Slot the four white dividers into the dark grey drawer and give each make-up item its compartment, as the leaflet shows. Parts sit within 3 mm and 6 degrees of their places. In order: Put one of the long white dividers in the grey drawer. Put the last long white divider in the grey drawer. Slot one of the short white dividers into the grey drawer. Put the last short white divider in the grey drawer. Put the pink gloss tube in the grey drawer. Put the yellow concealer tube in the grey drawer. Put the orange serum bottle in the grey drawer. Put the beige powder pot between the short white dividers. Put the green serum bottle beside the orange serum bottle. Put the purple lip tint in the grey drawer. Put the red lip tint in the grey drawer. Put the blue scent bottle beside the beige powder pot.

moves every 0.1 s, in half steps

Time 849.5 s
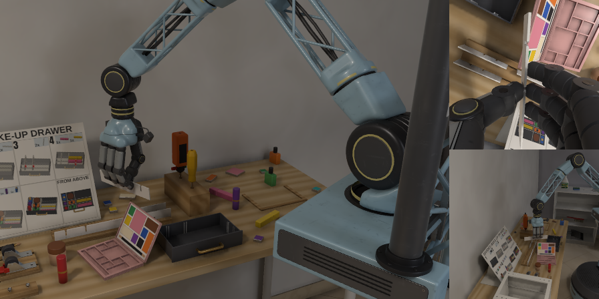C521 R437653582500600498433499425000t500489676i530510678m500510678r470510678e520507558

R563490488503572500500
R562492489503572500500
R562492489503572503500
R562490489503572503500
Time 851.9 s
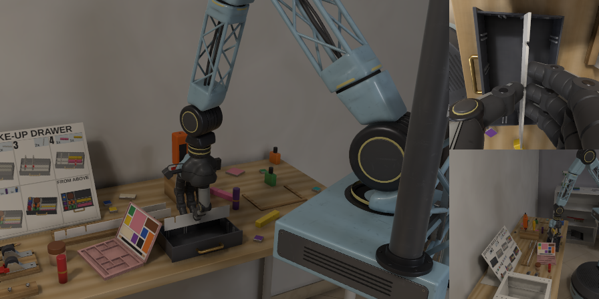C521 R484673573496600508453491588000t500489676i530510678m500510678r470510678e518497537

R500504500503498503500
R499510501507498504500
R499514501
R500514500
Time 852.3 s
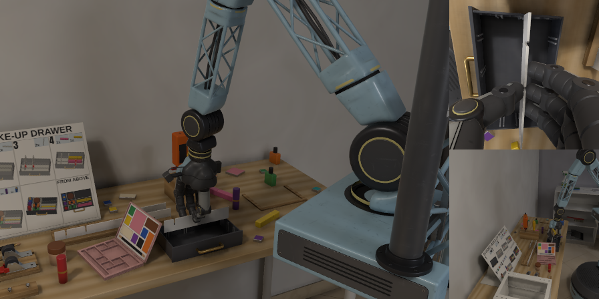C521 R484675574494599511452487587000t500489676i530510678m500510678r470510678e517497537

hold
hold
hold
hold
hold
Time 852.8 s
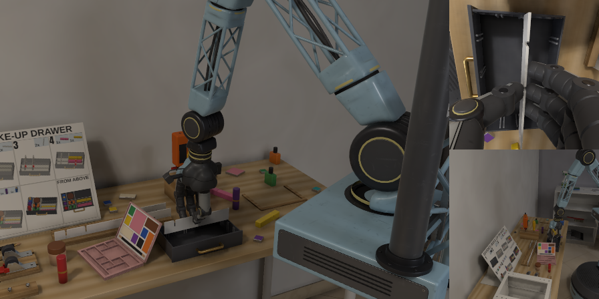C521 R484675574494599511452487587000t500489676i530510678m500510678r470510678e516498537

R500504500
R500506500
R500506500
R500504500
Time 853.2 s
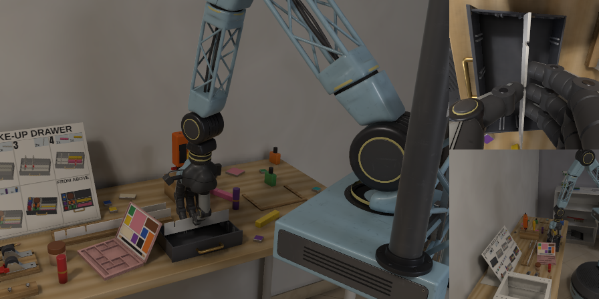C521 R484676574494599511452487587000t500489676i530510678m500510678r470510678e515499538

R500504500
R501504501
R503504500
R501504499
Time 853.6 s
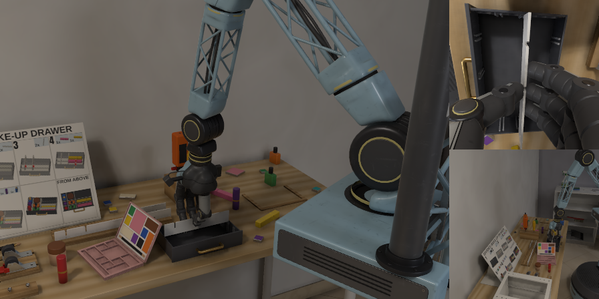C521 R484677574494599511452487587000t500489676i530510678m500510678r470510678e515499538

R500506500
R500506500
R500504500
R500504500t500510496m500493497r500493497
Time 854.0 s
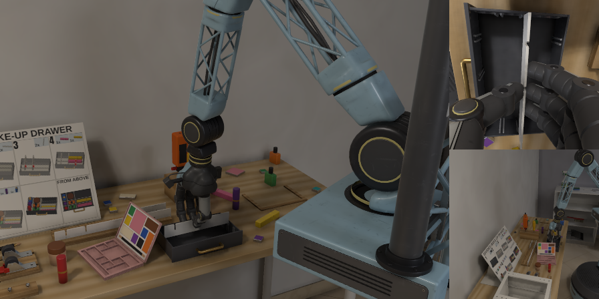C521 R484678574494599511452487587000t500489676i530510678m500510678r470510678e514500539

R500506500
R500510500
R500510500
R500510500
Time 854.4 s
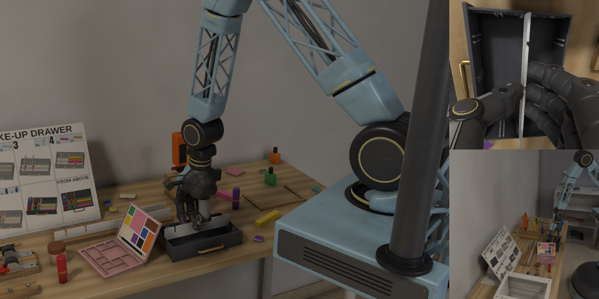C521 R484680574494599511452487587000t500488676i530510678m500510678r470510678e513502540

R500510500
R500512500
R500512500
R500512500
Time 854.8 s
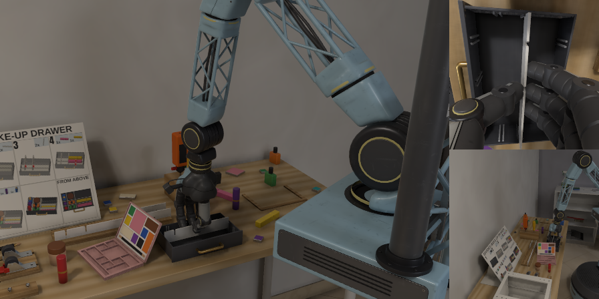C521 R484683574494599511452487587000t500488676i530510678m500510678r470510678e511504541

R500510500
R500510500
R500510500
R500510500
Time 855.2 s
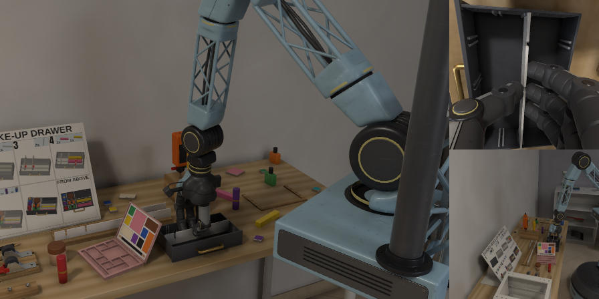C521 R484685574494599511452487587000t500488676i530510678m500510678r470510678e510505542

R500508500
R500506500
hold
hold
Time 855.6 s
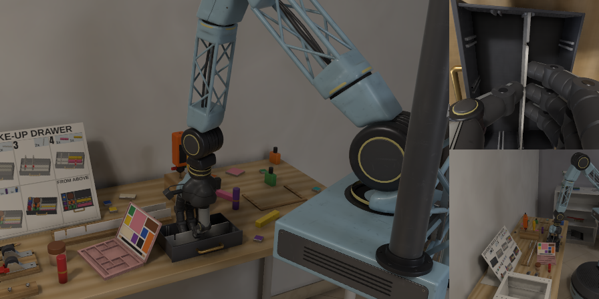C521 R484686574494599511452487587000t500488676i530510678m500510678r470510678e509506543

hold
Rt500505498i500497499m500497499r500497499
Rt500500499i500499500m500499500r500499500
Rt500499500i500501500m500501500r500501500
hold
Rt500499500i500501500m500501500r500501500
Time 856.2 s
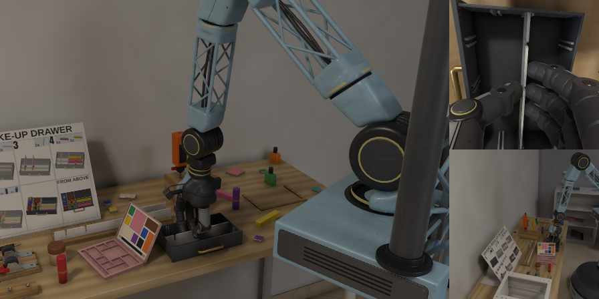C521 R484686574494599511452487587001t500487676i530511678m500511678r470511678e509506543

Ri500502500m500502500r500502500
Rt500496500i500504500m500504500r500504500
Rt500496500
hold
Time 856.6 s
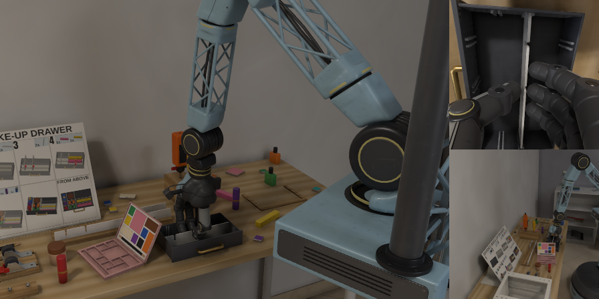C521 R484686574494599511452487587008t500483676i530515678m500515678r470514678e509506543

hold
hold
hold
R501482499
R500460500t500499500i500501500m500501500r500501500
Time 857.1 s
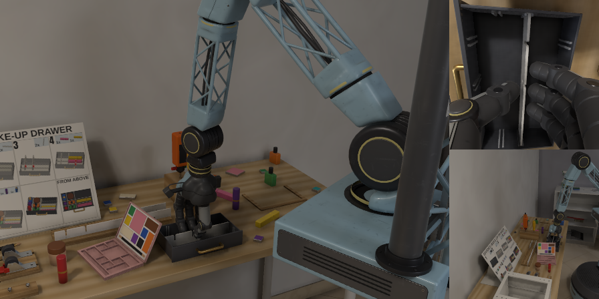C521 R484684573494599511452487587010t500482676i530515678m500515678r470515678e510505542

R499432501m500502500r500502500
R493414502
R475406501i500501500m500501500
R453412500
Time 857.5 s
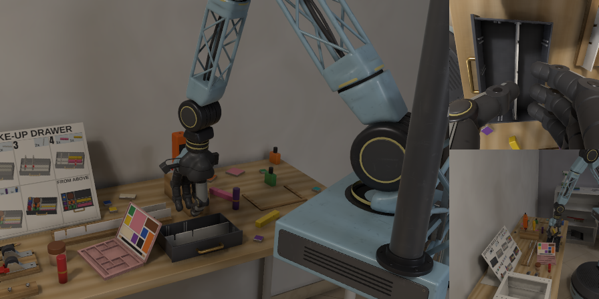C521 R481666574493599511452487587012t500481676i530516678m500517678r470517678e520494533

R424434503499500499500
R400456505
R386474505499500499500
R383484503
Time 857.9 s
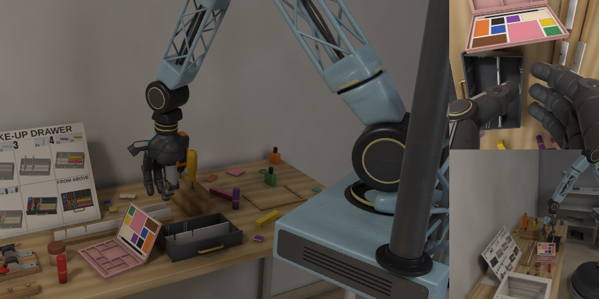C521 R459657574495599510452489587012t500481676i530517678m500517678r470517678e517493526

R381488504
R381488504499502501500
R381488504497502500500
R384488504
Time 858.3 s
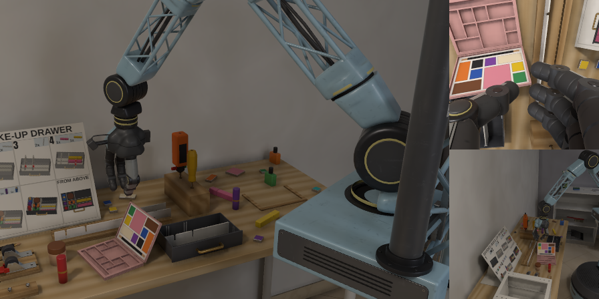C521 R434654575496600509453490588012t500481676i530517678m500517678r470517678e506501525

R387496504
R395508504
R414532504
R436554504499500501500
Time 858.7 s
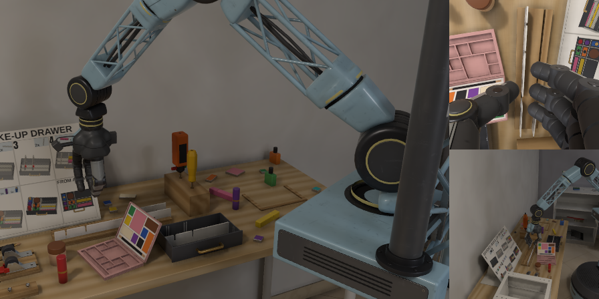C521 R413658576496600508453491588012t500481676i530517678m500517678r470517678e494513525

R462570503
R482574502
R494566500
R500552500
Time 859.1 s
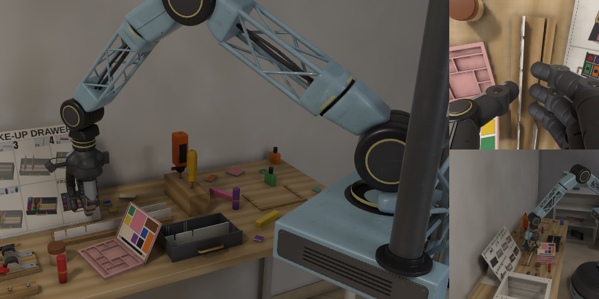C521 R409673576496600508453491588012t500481676i530517678m500517678r470517678e486524528

R503534500
R503520500
R501508499
hold
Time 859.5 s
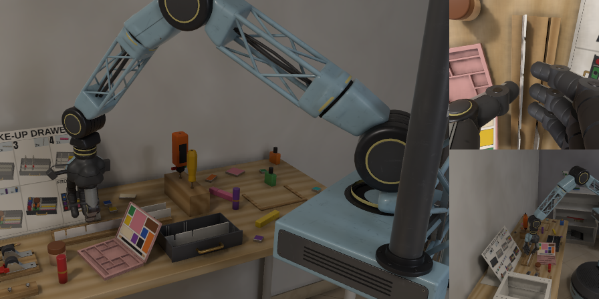C521 R409677576495600508453491588012t500481676i530517678m500517678r470517678e484527529

R500500500
hold
R500502500
R500518500
R499534501500502500500t500503500i500498500m500498500r500498500
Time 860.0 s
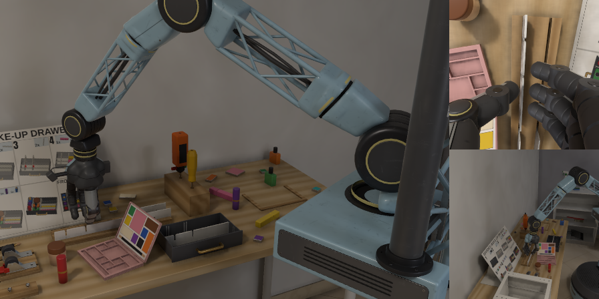C521 R409679576495600508453491588012t500481676i530517678m500517678r470517678e484528529

R499542501t500506500i500494500m500495500r500494500
R499538501m500495500
R500530500t500506500i500494500m500495500r500494500
R500520500t500506500i500494500m500494500r500494500
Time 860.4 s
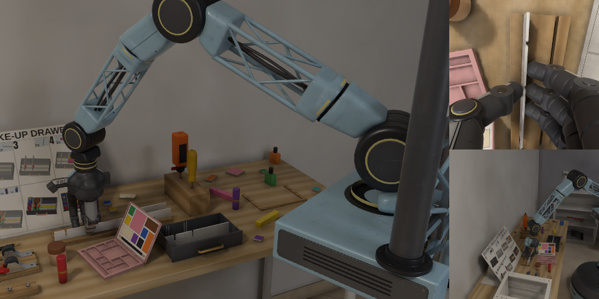C521 R409687576495600508454491588001t500487676i530511679m500512678r470511679e481533530

Rt500501500m500495500
R503504500t500504498i500497499m500498499r500497499
Rt500509495i500496497m500497497r500496497
Rt500513493i500495496m500496497r500495496
